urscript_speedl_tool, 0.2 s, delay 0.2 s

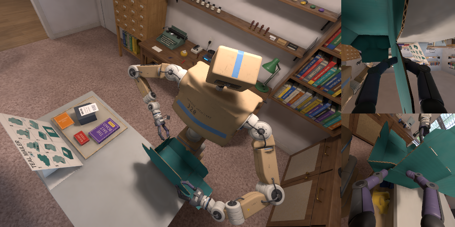R 114 945 493, 43 38 -82, -55 -61 -57, 40, tips 0 -32 145, 0 25 145. L 181 913 195, -77 35 53, -56 2 -83, 0, tips 0 6 145, 0 -7 145. Base. Camera 1932, 12 79 59, 99 -15 0

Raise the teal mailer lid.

speedl(in_tool([0.002, -0.014, -0.015, 0.16, 0.00, -0.10]), a=5) # right
rq_move(85) # right
set_thumb([0.000, -0.023, -0.002]) # right
set_index([0.000, 0.062, -0.006]) # right
speedl(in_tool([0.000, 0.000, 0.000, 0.00, 0.00, 0.00]), a=5) # left
rq_move(255) # left
set_thumb([0.000, 0.000, 0.000]) # left
set_index([0.000, 0.000, 0.000]) # left
set_base([0.000, 0.000, 0.00])
